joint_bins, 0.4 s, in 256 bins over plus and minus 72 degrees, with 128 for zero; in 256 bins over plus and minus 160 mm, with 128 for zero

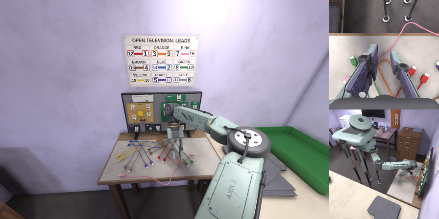R joints 52 107 -97 89 121 -111 -144, 657 -96 81, -50 -8 -86, -2 100 -8, 23. Torso joints 606. Base. Head -3 27. Camera 247 -5 566, 89 -5 -45, -5 -100 0

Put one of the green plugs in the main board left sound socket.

124 129 118 125 112 123 91 50 129 128 128 128 128 128
